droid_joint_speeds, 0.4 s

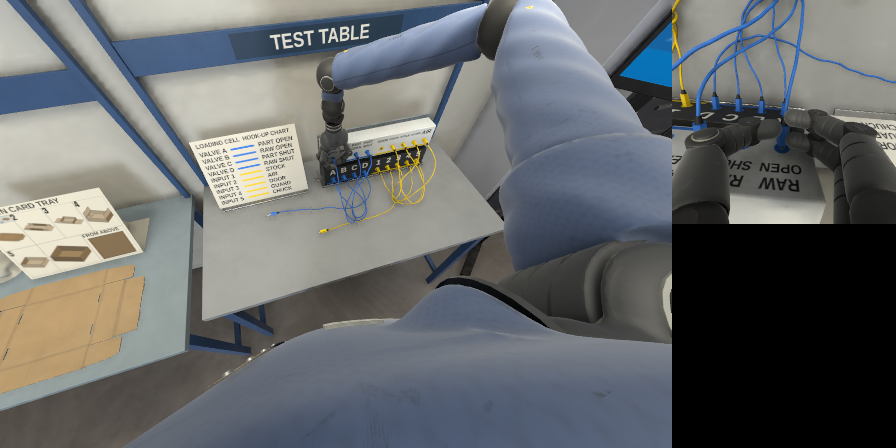R joints 97 34 -117 91 -67 3 56, 829 -237 169, 2 -3 -100, -2 100 -3, 3, tips 0 -14 159, 15 9 161, -15 13 161. Torso joints 898. Base. Head -17 57. Camera 122 -27 849, 51 -16 -84, -29 -96 0

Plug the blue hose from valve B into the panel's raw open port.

[-0.01, -0.03, 0.00, -0.09, 0.00, 0.03, -0.05, 1.00, 0.000, 0.000, 0.000, 0.000, 0.000, 0.000, 0.000, 0.000, 0.000, 0.000, 0.000, 0.000, 0.000, 0.00, 0.00]
